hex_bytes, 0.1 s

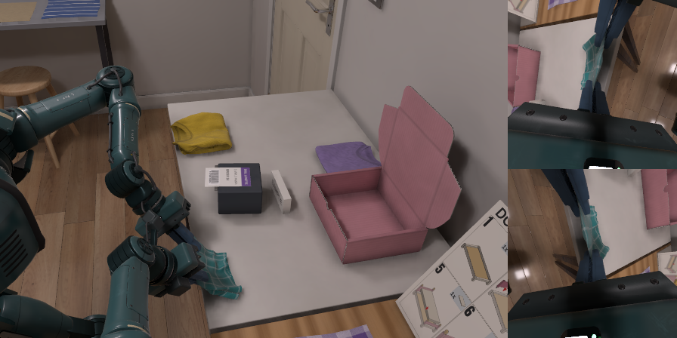R -84 767 625, 48 76 44, 77 -60 19, 3. L -106 765 705, 65 74 -18, -76 62 -19, 3. Base. Camera 830, 2 61 79, 100 -3 0

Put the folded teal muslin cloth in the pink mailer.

8028647D783A7F680BF8A81B79E7D67C37F67F3FBB800800800
